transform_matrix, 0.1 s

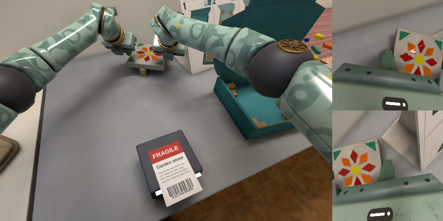R 766 -17 52, 57 -7 -82, -17 -99 -3, 0. L 799 156 53, 57 -13 -81, -19 -98 2, 0. Base. Head 0 52. Camera 214 0 409, 61 0 -79, 0 -100 0
right matrix: 0.805 -0.168 0.569 0.766 -0.154 -0.985 -0.072 -0.017 0.573 -0.030 -0.819 0.052; gripper: 0.000
left matrix: 0.799 -0.192 0.570 0.799 -0.145 -0.981 -0.128 0.156 0.583 0.019 -0.812 0.053; gripper: 0.000
base: 0.000 0.000 0.000
head: 0.002 0.908

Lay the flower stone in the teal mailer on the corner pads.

right matrix: 0.805 -0.167 0.569 0.767 -0.154 -0.985 -0.072 -0.017 0.573 -0.030 -0.819 0.052
